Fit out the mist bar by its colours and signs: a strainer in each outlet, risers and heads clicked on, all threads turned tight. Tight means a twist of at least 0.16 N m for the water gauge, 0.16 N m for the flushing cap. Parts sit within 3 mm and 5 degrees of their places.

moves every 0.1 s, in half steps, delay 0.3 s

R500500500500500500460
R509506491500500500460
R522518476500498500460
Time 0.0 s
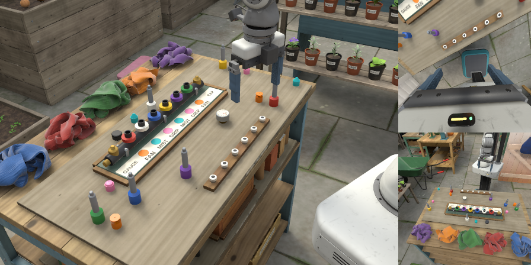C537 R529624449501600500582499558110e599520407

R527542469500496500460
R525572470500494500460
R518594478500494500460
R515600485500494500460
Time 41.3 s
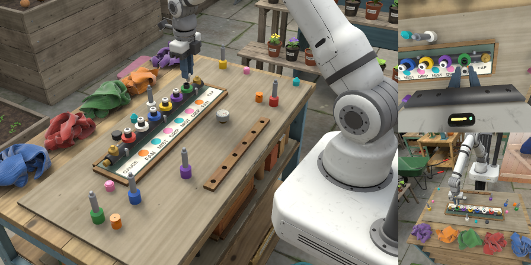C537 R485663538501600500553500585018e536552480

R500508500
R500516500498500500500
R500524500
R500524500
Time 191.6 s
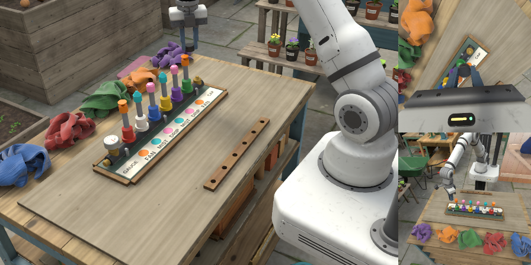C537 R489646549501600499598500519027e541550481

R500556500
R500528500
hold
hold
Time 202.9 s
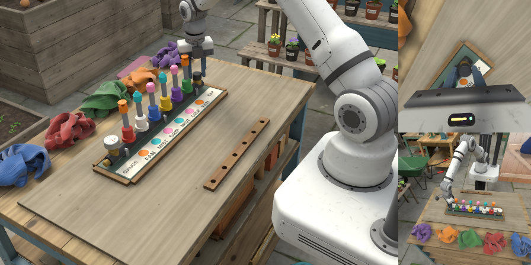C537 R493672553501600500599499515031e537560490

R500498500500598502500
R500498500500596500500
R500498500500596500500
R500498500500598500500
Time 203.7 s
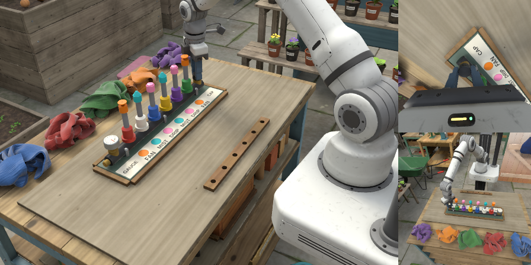C537 R493672553501600499527499404029e537560490

R502500500500404500500
R500500500500402500500
R500500500500402500500
R500500498500404500500
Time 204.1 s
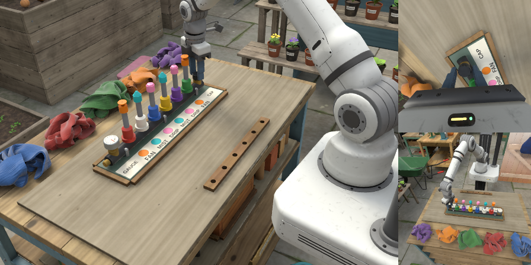C537 R493672553501600500562499421038e537560490

R502498498500404500500
R500498500500402500500
R500500500500416500480
R500500500500484500500
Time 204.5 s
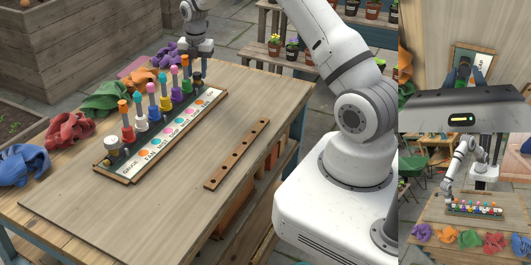C537 R493672552500600500598500483038e537560490

R500500500500556500500
R500498500500590500500
R500498500500598500500
R500498500500598500500
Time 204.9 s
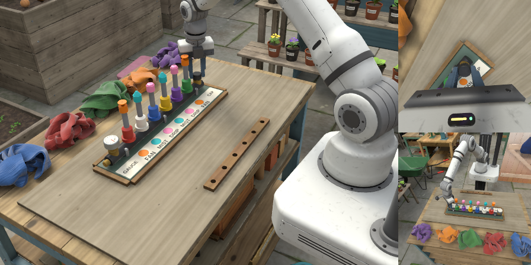C537 R493672552500600500599500515029e537560490

R500498500500598500500
R502498500500596500500
R502498500500596500500
R502498500500598500500
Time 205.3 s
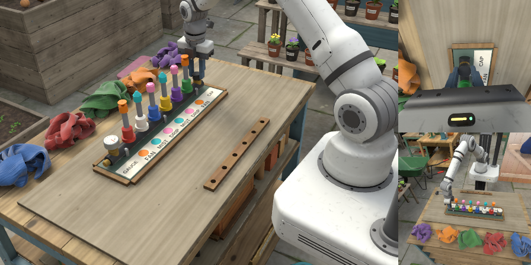C537 R493672552501600500584499445029e537560490

R502498500500584500510
R502498500500516500500
R502498500500444500500
R502498500500410500500
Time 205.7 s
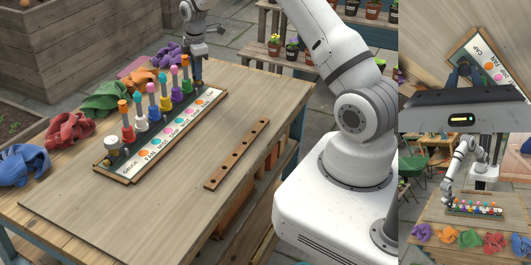C537 R493672553501600500527500404029e537560490

R500500498498402500500
R500500498500402500500
R500500500500404500500
R500498500500404500500
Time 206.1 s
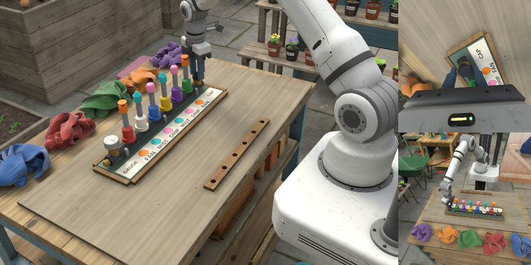C537 R493672553500600500562500421039e537560490

R500500500500402500500
R500500500500402500500
R500500500500416500479
R500500500500484500500
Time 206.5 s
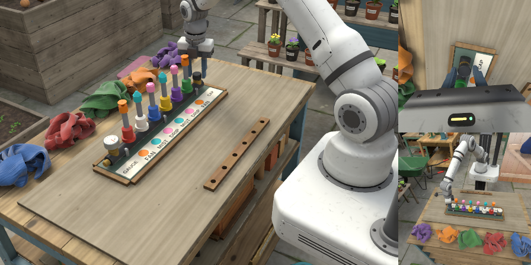C537 R493672553500600500598500483039e537560490

R500500500500556500500
R500498500500590500500
R500498500500598500500
R500498500500598500500
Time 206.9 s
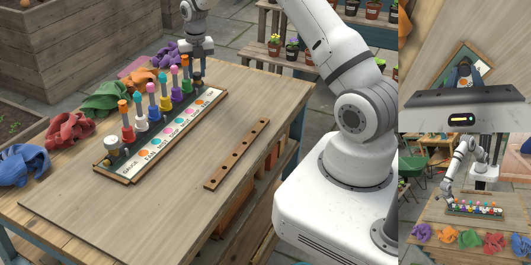C537 R493672553500600499599500515030e537560490

R500498500500598500500
R500498500500598500500
R500498500500596500500
R500498500500596500500
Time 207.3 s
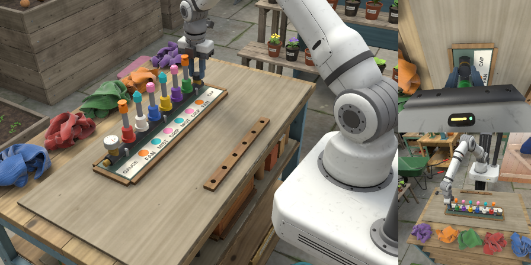C537 R493672553500600500588500453029e537560490

R500498498500584500510
R500498498500516500509
R500498500500444500500
R502498500500410500500
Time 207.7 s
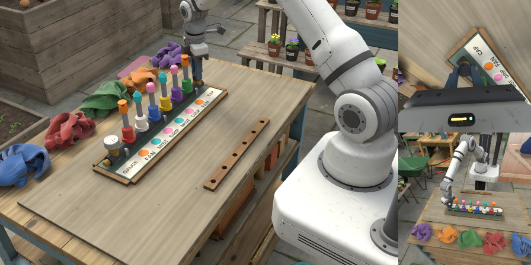C537 R493672553501600500528500404029e537560490

R502500500500404500500
R500500500500402500500
R500500500500402498500
R500500500500404498500
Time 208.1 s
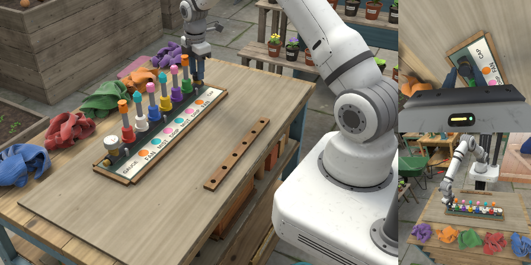C537 R493672553500600500562500422038e537560490

R500500498500404500500
R500500498500404500500
R502500500500416500480
R500500500500484500500
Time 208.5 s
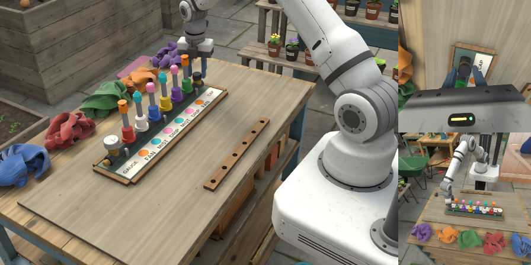C537 R493672553501600500598499483038e537560490

R500500500500556500500
R500498500500590500500
R500498500500596500500
R500498500500598500500
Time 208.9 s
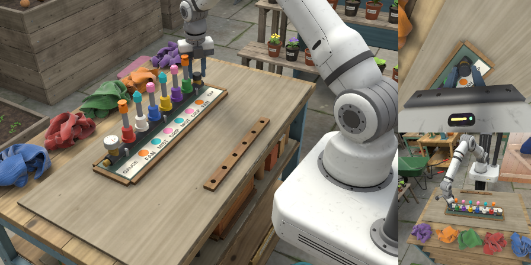C537 R493672552501600500599499514030e537560490

R500498500500598500500
R502498500500598500500
R502498500500596500500
R502498500500596500500
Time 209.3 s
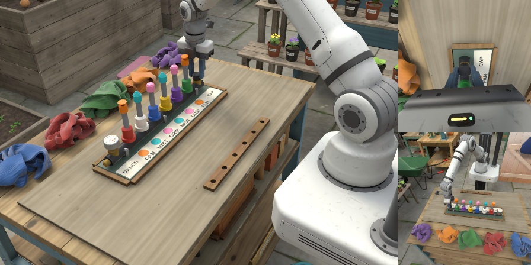C537 R493672553501600500584499445029e537560490

R502498500500590500500
R502498500500558500500
hold
hold
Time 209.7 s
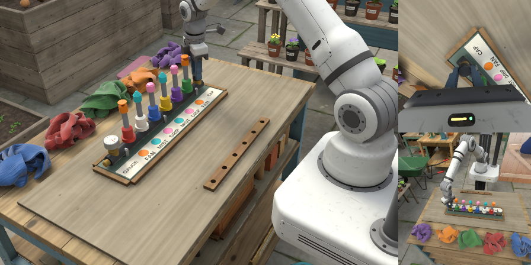C537 R493672553501600500527499404029e537560490

hold
R502498500498460500510
R502498500498418500509
R502498500500402500500
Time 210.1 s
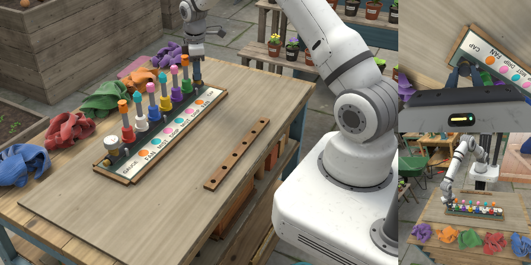C537 R493672553501600500510500401029e537560490

R500500498500402500500
R500500498500404500500
R500500500500404500500
R500498500500404500500
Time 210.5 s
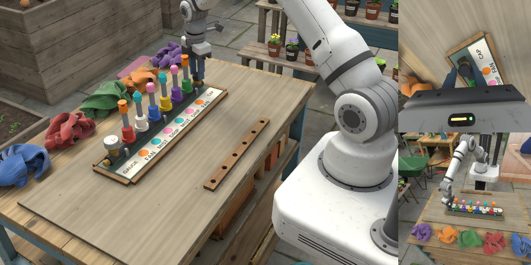C537 R493672553501600500562500422038e537560490

R500498500500402500500
R500500500500402500500
R500500500500416498480
R500500500500484498500
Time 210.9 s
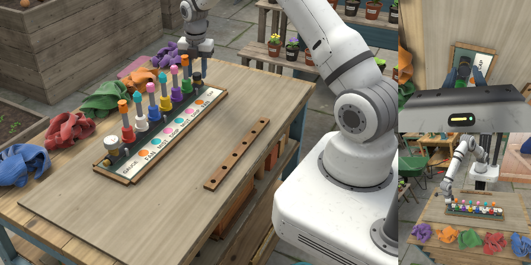C537 R493672553500600500598500483038e537560490

R500500498500556500500
R500500500500592500500
R500500500500598500500
R500498500500598500500
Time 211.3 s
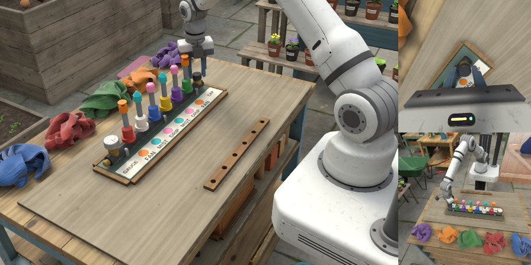C537 R493672553501600500599499515031e537560490

R500498500500598502500
R500498500500596502500
R500498500500596500500
R500498500500598500500
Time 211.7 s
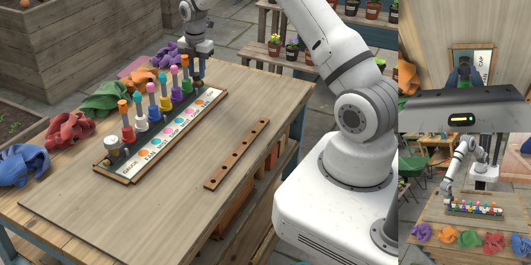C537 R493672553501600499584499445029e537560490

R500498500500584500510
R500498500500516500509
R500498500502444500500
R500500498500410502500
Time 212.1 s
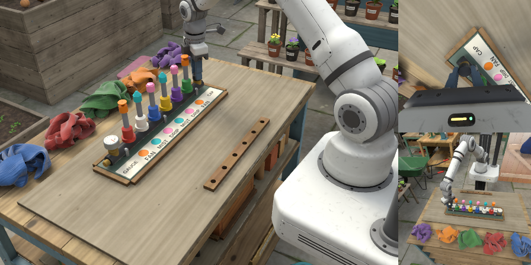C537 R493672553501600499527499404029e537560490

R502500498500402500500
R502500500500402500500
R500500500500404500500
R500500500500404500500
